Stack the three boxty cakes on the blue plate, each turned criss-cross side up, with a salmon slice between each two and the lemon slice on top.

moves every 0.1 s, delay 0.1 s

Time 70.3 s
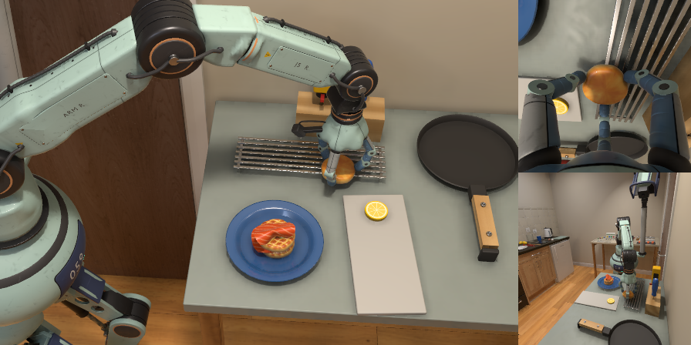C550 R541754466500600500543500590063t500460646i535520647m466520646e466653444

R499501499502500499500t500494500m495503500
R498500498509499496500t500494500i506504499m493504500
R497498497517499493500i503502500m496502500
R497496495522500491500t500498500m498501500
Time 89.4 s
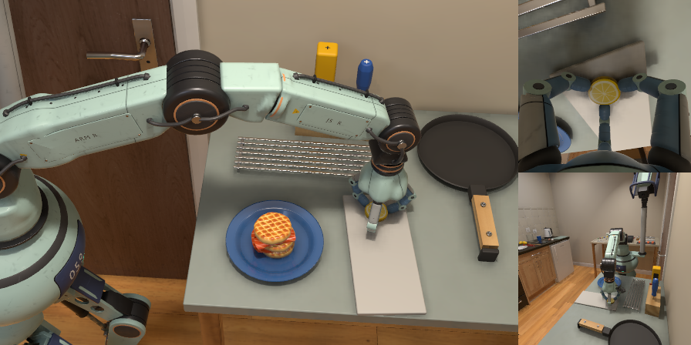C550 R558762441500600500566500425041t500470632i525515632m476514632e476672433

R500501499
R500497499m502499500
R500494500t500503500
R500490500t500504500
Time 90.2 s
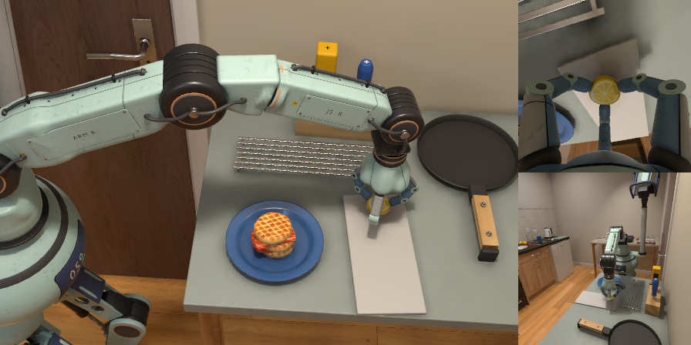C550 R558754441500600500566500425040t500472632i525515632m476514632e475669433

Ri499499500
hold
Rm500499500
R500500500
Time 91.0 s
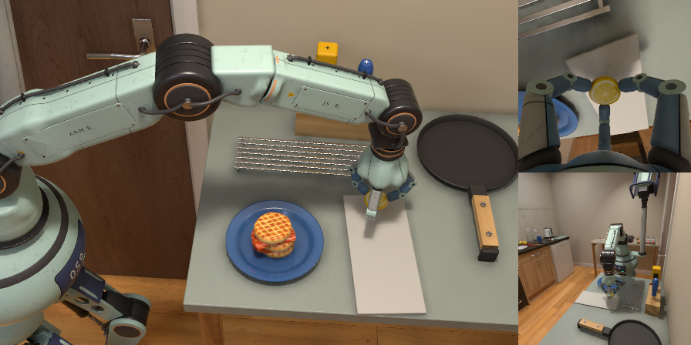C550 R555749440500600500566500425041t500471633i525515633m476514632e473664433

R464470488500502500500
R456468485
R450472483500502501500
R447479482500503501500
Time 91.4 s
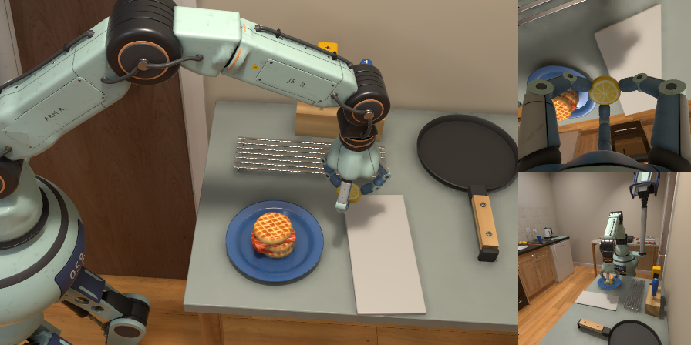C550 R539737434501600500564499423042t500471633i525515633m476514632e460643429

R446489482500503501500
R447499483500503501500
R454509485
R463517488500502501500
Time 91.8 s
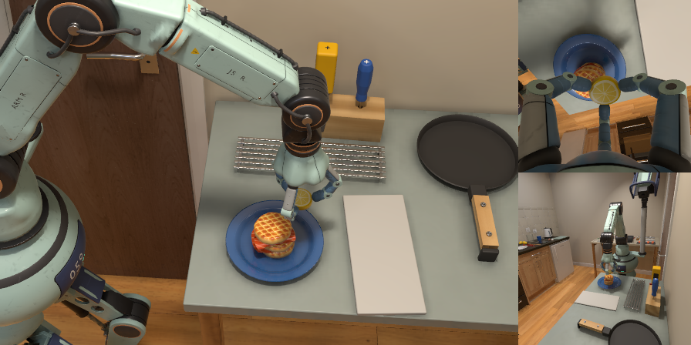C550 R515733427501600500561499420042t500471633i525515633m475514632e443626426

R476521492
R488521497
R496516499
R499510500
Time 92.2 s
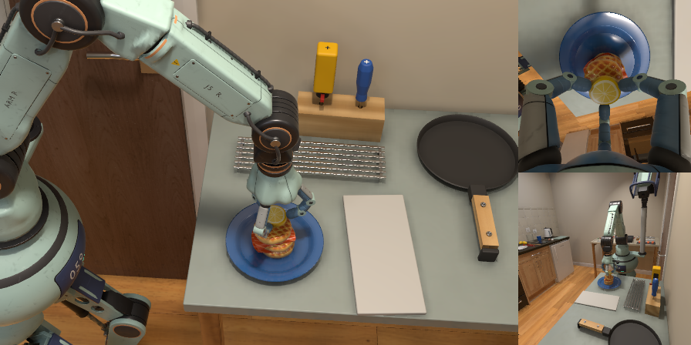C550 R506742424500600500559500420042t500471633i525515633m475514632e439623424

R500505500
hold
hold
R499502500
R499504499
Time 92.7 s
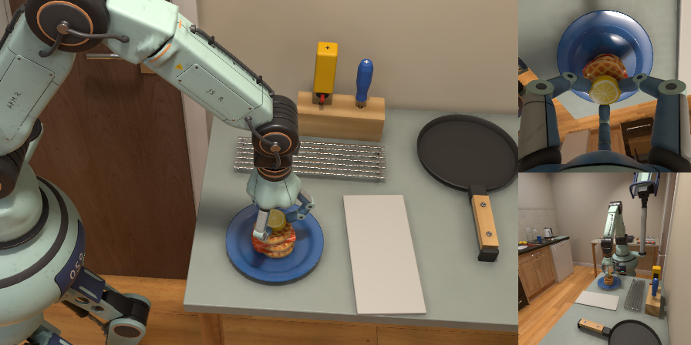C550 R506744424500600500559500420042t500471633i525515633m475514632e440624424

R499506499
R499506499500501500500m501500500
R499504500t500500499i500499499m500501500
Rt500499499i501500499m498501500
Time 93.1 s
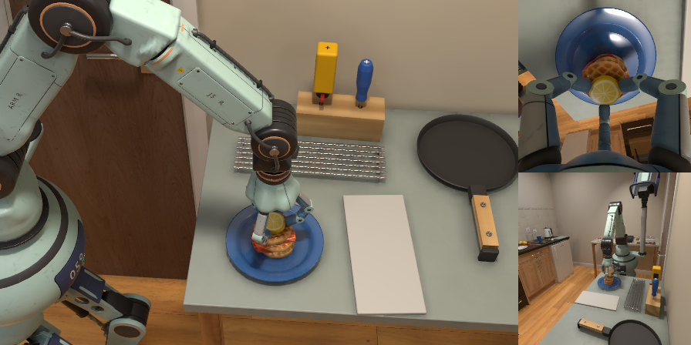C550 R506746424500600500559500419042t500471633i525515633m475514633e441625424

Rt500498499m498501500
Ri501500500m498501500
Rt500499500
Rt500497503i504502504m496503504
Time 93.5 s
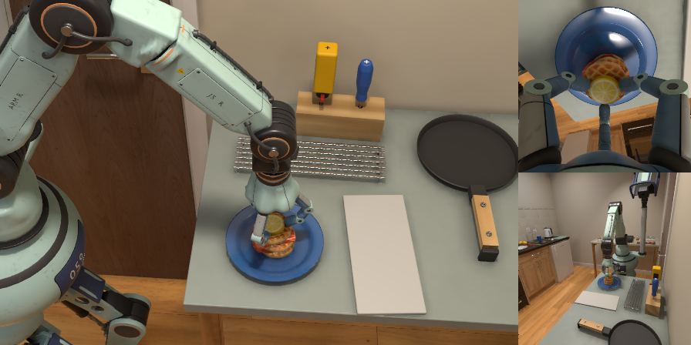C550 R506747424500600500559500419045t500469632i526515632m474515633e442625424

R500498500t500496504
R500494500i505503506m495503506
R499483500t500495505i504502504m496502504
R496472500i504502505m496502505
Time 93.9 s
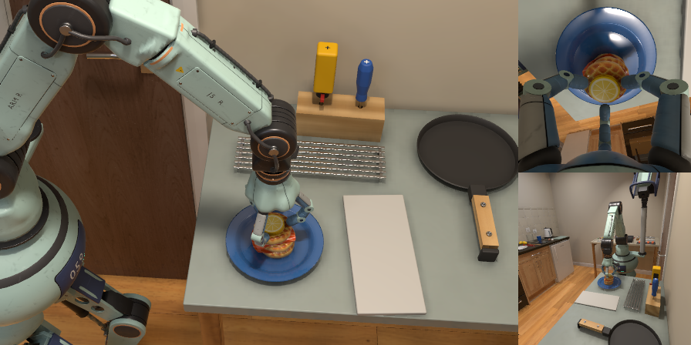C550 R505744424500600500559500419055t500465636i531518638m469518638e439623424

R485461500t500495506i503502504
R474455501i503502504m497501504
R465455501t500498503
R462461501i501501502m498501502
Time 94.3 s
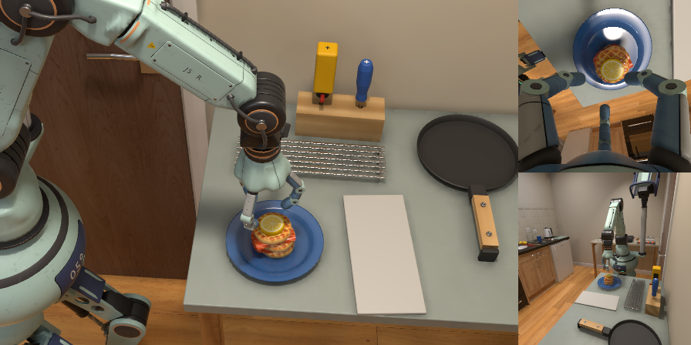C550 R500729424501600500559500419064t500460642i535520642m465520642e428617424

R469470501t500499501
R480482501t500498501
R490492501
hold
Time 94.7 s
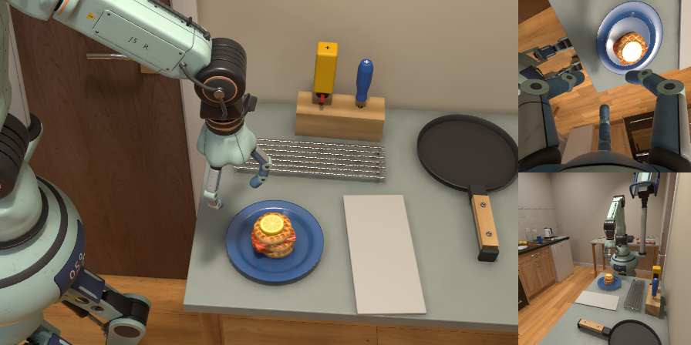C550 R486716424501600500559499419067t500459644i536521644m463521644e410610425

R500500500
hold
hold
hold
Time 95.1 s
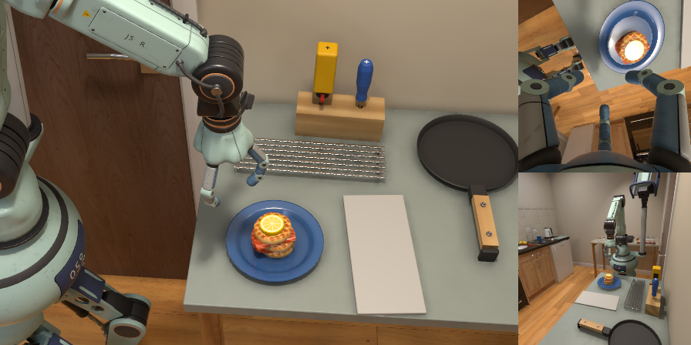C550 R486716424500600500559500419068t500458644i536521644m463521644e410610425

hold
hold
hold
hold
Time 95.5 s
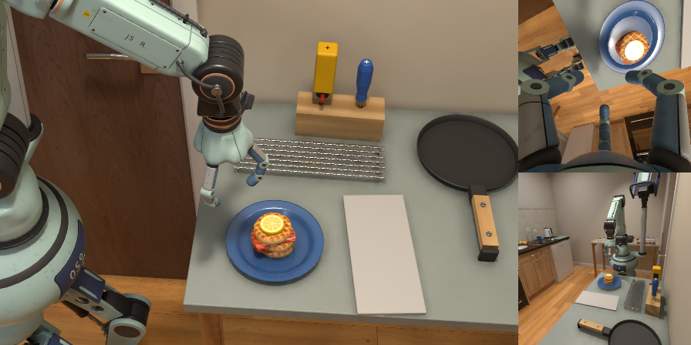C550 R486716424500600500559500419068t500458644i536521644m463521644e410610425

hold
hold
hold
hold
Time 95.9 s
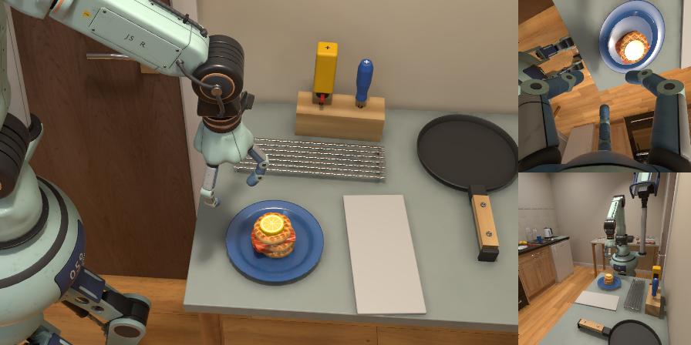C550 R486716424500600500559500419068t500458644i536521644m463521644e410610425

done
